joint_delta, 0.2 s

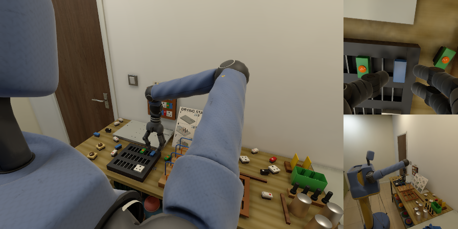R joints 108 4 -115 92 -65 27 -94, 699 146 88, -16 0 -99, 3 -100 -1, 36, tips 0 -30 177, 15 29 178, -15 29 178. Torso joints 691. Base. Camera -19 -268 738, 82 34 -45, 39 -92 2

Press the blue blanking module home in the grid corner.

R505494506521505459533492t500505500i500496500m500493500 B500500500
